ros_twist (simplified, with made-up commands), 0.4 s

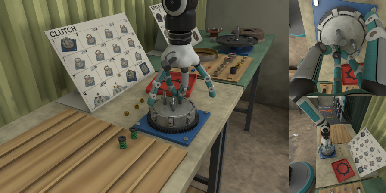R 557 -40 92, 0 0 -100, 62 -78 0, 13, tips 0 -14 146, 90 -29 145, 8 11 146, -9 13 146, -89 -29 145. Camera 331 532 398, 46 -76 -45, -87 -49 -6

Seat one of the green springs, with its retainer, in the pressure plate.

twist: {linear: {x: -0.001, y: 0.001, z: -0.031}, angular: {x: 0.00, y: 0.00, z: 0.00}}
gripper: {position: 0.000}
thumb: {thumb_x: 0.000, thumb_y: 0.000, thumb_z: 0.000}
index: {index_x: 0.000, index_y: 0.000, index_z: 0.000}
middle: {middle_x: 0.000, middle_y: 0.000, middle_z: 0.000}
ring: {ring_x: 0.000, ring_y: 0.000, ring_z: 0.000}
little: {little_x: 0.000, little_y: 0.000, little_z: 0.000}
